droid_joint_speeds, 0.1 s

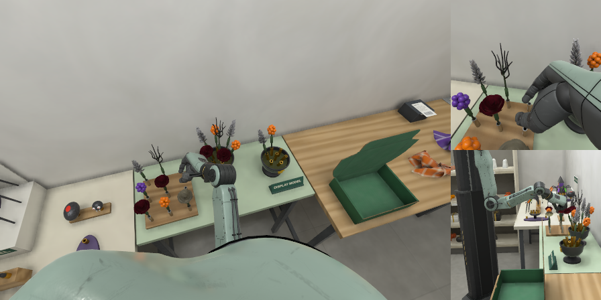R joints -39 -1 114 31 -73 9, 357 423 196, -37 44 -82, 74 68 3, 11, tips 19 35 148, 21 78 151, 8 53 89, -14 48 79. Torso joints 744. Base. Head 33 53. Camera 92 40 936, 50 33 -80, 55 -84 0

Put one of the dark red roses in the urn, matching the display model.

[-0.09, 0.22, -0.83, 0.57, 0.21, -0.69, 0.91, 0.000, 0.000, 0.000, 0.000, 0.000, 0.000, 0.000, 0.000, 0.000, 0.000, 0.000, 0.000, 0.000, 0.000, 0.000, 0.00, 0.00, 0.00]
